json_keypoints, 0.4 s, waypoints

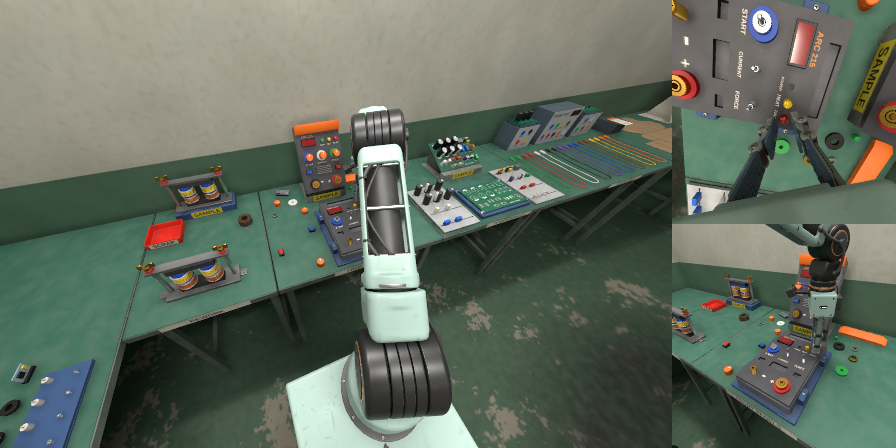R 614 -259 93, -1 1 -100, 90 44 0, 25. Base. Camera -5 105 681, 64 -26 -72, -37 -93 0
{"arm": {"points": [615.2, -260.0, 213.0, 594.1, -269.2, 93.1, 634.9, -249.4, 93.0]}, "base": [0.0, 0.0, 0.000]}

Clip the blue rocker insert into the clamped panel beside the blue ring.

{"arm": {"points": [611.6, -193.8, 241.0, 588.9, -199.6, 121.2, 632.4, -186.5, 120.9]}}
